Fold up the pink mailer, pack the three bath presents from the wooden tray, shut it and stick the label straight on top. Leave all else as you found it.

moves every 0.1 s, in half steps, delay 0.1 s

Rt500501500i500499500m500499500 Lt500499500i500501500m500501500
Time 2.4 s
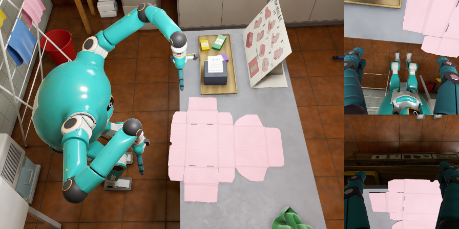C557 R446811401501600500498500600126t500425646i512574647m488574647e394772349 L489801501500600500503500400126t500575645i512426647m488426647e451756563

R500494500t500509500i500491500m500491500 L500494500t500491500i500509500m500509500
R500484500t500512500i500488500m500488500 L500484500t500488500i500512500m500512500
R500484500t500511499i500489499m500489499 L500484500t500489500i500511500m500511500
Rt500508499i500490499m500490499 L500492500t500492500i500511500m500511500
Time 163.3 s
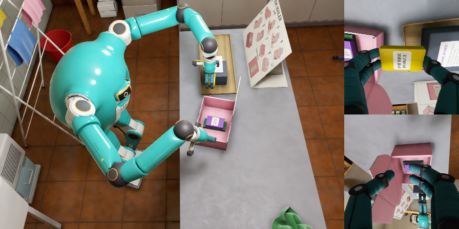C557 R513792405535588532411520541025t500478646i512521646m488521647e431776364 L526814495505600499518500598070t500545645i512457646m488458647e497768561

L504516392498508500500e514502401
L506518394498508500500
L506518392499508498500
L506520392500506498500
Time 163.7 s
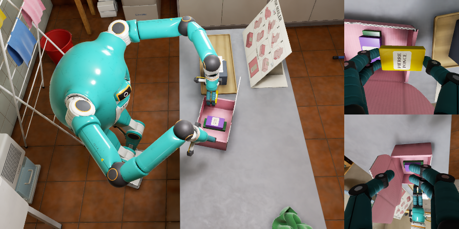C557 R513792405535588532411520541025t500478646i512521646m488521647e431776364 L527817472505600498524500597070t500545645i512457646m488458647e499769539

L504522400500506498500
L501544436
L501562480498502500500
L502558500
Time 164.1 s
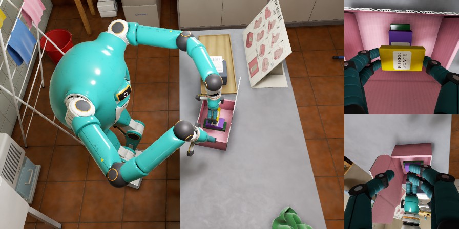C557 R512792405535588532411520541025t500478646i512521646m488521647e431776364 L527825454506600499527499596070t500545645i512457646m488458647e496773525

L501538502
L500520500
hold
hold
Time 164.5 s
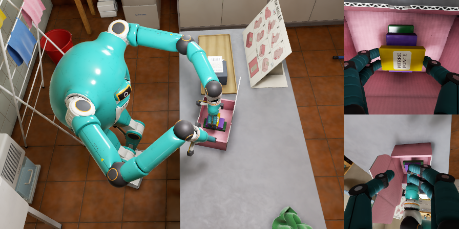C557 R513792405535588532411520541025t500478646i512521646m488521647e431776364 L528832455506600498527500596070t500545645i512457646m488458647e496776525

hold
hold
R508498500 Lt500491499i500505500m500510499
R518496502 L500494500t500497500i500502500m500503500
R522492503 L500464500t500501500i500499500m500499500e502474500
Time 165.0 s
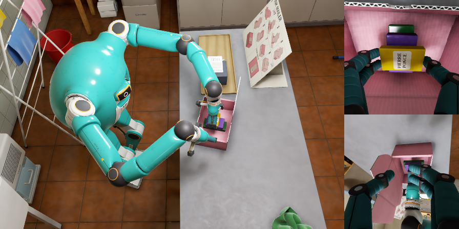C557 R514791406535588532411520541025t500478646i512521646m488521647e432776365 L528832455506600498527500596071t500545645i512457646m488458647e496776525

R522492501 L501432504500502500500t500502500i500498500m500498500
R520490503 L508412518496516499500t500503500i500496500m500497500
R520492503 L518412537492530498500t500504500i500495500m500496500
R522492503 L524410551491540496500m500495500
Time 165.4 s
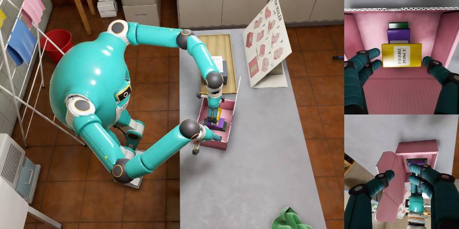C557 R519790406535588532411520541025t500478646i512521646m488521647e436774368 L529815458507600494538503592078t500549645i512453646m488455647e498767530

R522492503 L525412556489546493500
R520492501 L529416559490552491500
R520492501 L532420562488558491500
R522494501 L537428565487564486500m500499500e494474573
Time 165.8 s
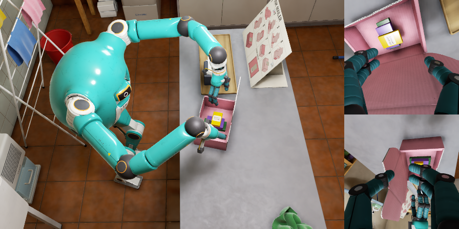C557 R523788406535588532411520541025t500478646i512521646m488521647e440772371 L536797471509598483570506571082t500550645i512451646m488451647e498761544

R524496504 L540438570484572482500e494482573
R522500503 L547454569483578475500e490498574
R522502501 L552476564482580471500e489512567
R522504501 L558502556484582465500
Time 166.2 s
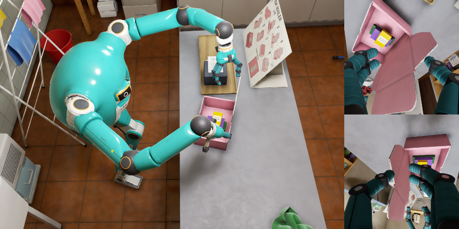C557 R528787407535588532411520541025t500478646i512521646m488521647e443771375 L546786485512593465597496523082t500550645i512451646m488451647e497759560

R520510501 L556524547484576463500
L538520528490548475500
R504500501
hold
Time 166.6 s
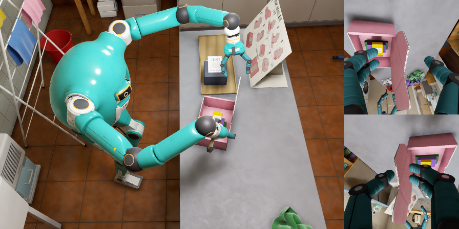C557 R531789407535588532411520541025t500478646i512521646m488521647e445771376 L554789491513588454597479488083t500551645i512451646m488451647e496765566

hold
hold
hold
R507518504t500505500i500495500m500494500 L504516491t500495500i500506500m500505500
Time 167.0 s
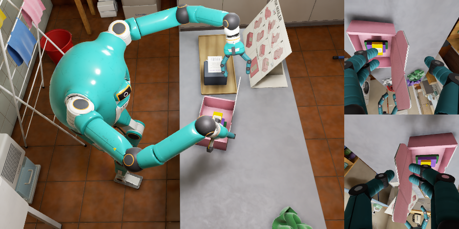C557 R531789407535588532411520541025t500478646i512521646m488521647e445771376 L554789491513588454597479489083t500551645i512451646m488451647e496764566

R515536508500500498500 L509534480
R516542512t500505500m500494500 L510542478
R514536512t500505500i500495500m500494500 L509536480t500498500i500505500m500505500
R513534514t500501500i500495500m500494500 L506534483i500505500m500505500
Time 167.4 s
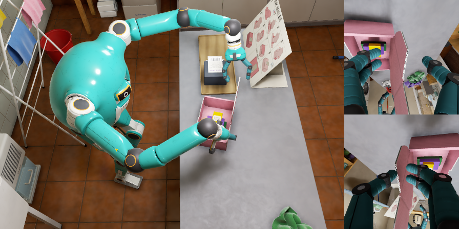C557 R534796409535588532411521541013t500484646i512515646m488514647e446775378 L556797487513588455597480489072t500546645i512457646m488456647e497768563

R511532513t500499500i500495500m500494500 L504532484t500498500i500505500m500505500
R508520508i500495500m500494500 L502520490t500495500i500505500m500505500
Ri500495500m500494500 Lt500495500i500505500m500505500
Ri500495500 Lt500495500i500505500m500505500
